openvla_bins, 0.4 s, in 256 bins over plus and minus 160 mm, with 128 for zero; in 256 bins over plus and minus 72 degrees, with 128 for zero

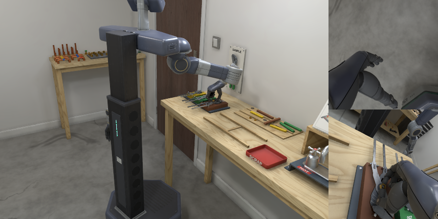R 314 -51 1858, -4 91 41, -99 1 -12, 5, tips 17 31 107, 19 58 108, 7 43 74, -10 40 66, -22 39 59. L -378 227 2213, 26 97 -1, 49 -14 -86, 96, tips 15 12 123, 21 -106 124, 4 -106 125, -13 -107 122, -28 -104 102. Base. Camera 1612, 0 -91 -41

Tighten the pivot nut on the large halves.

128 128 127 128 128 128 0 129 133 126 129 123 126 128 128 125 128 128 125 129 129 126 128 128 128 128 128 128 255 128 128 128 128 128 128 128 128 128 128 128 128 128 128 128 128 128 128
